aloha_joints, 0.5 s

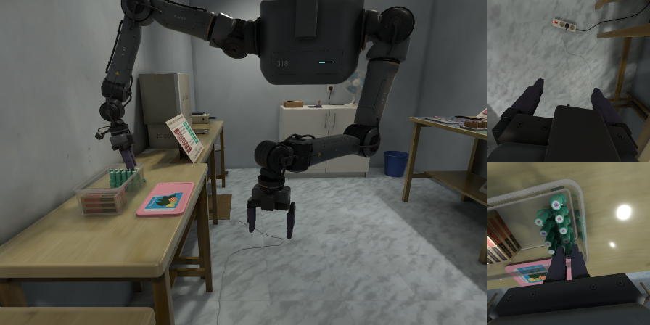R joints -46 122 -39 95 0 28 5, 219 -628 98, -7 18 -98, -94 -33 0, 14. L joints 8 -6 -38 86 -4 -96 42, 390 -38 14, 0 0 -100, 0 -100 0, 94. Torso joints 440. Base. Camera 1043 107 408, -91 -30 -29, -31 95 -1
[0.131, -0.111, -0.656, 1.508, -0.071, -1.680, 0.734, 1.00, -0.799, 2.131, -0.680, 1.655, 0.005, 0.488, 0.088, 0.15, 0.440, 0.000, 0.000, 0.000]

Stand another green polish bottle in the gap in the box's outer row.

[0.131, -0.111, -0.654, 1.510, -0.071, -1.681, 0.733, 1.00, -0.872, 2.090, -0.607, 1.616, -0.010, 0.470, 0.078, 0.14, 0.440, 0.000, 0.000, 0.000]
